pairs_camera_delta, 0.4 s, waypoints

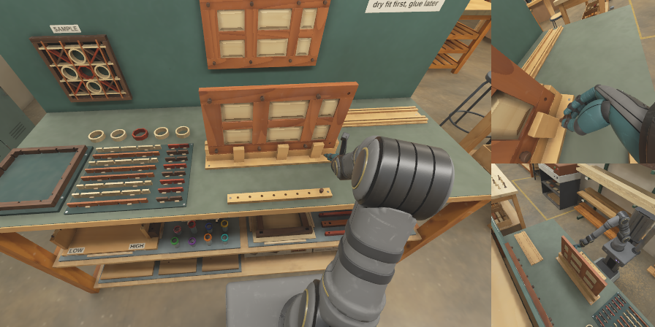R 294 -25 790, -37 -27 89, 86 26 44, 5, tips 13 30 104, 20 47 106, 5 47 105. Base. Head -5 48. Camera 1494, 0 -67 -74

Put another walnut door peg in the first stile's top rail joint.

position x=+20 y=-12 z=+10 rotation rx=+21.9 ry=-0.2 rz=+29.1 grip=-5 thumb thumb_x=+1 thumb_y=+12 thumb_z=-4 index index_x=-1 index_y=-6 index_z=-2 middle middle_x=+0 middle_y=-6 middle_z=-3 | base forward=+0 left=+0 turn_left=+0.0 | head pan=-0.1 tilt=+0.0
